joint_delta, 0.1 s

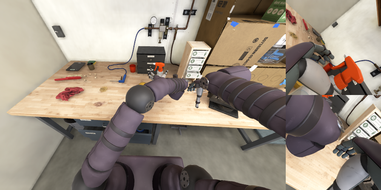R joints 14 -20 19 128 -23 36 13, 449 -293 251, 0 0 -100, 100 0 0, 114, tips 15 -24 137, 21 109 141, 4 109 141, -13 110 136, -28 111 118. L joints -51 59 -12 72 79 -79 27, 717 -113 264, 99 -10 0, -10 -99 0, 113, tips 15 21 139, 21 -106 141, 4 -108 140, -13 -104 136, -28 -108 120. Torso joints 431. Camera 53 0 677, 69 2 -72, 2 -100 0

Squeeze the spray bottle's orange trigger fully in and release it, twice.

L474464505577505471534498t499500500i500501500m500503501r500499500l500500500
